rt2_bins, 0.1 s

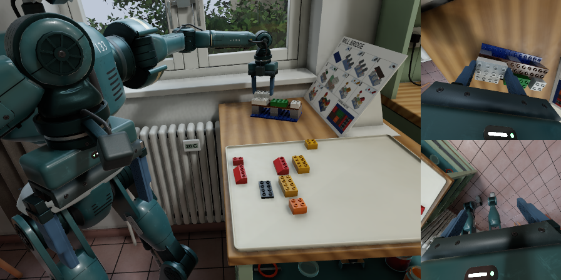R 376 -178 1076, 0 0 -100, 0 -100 0, 110. L 217 711 942, 0 0 -100, 100 7 0, 62. Base. Camera 636 -314 1315, -50 73 -47, 84 53 -9

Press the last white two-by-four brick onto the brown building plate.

0 128 128 128 128 128 128 0 127 128 126 128 128 128 134 128 128 128
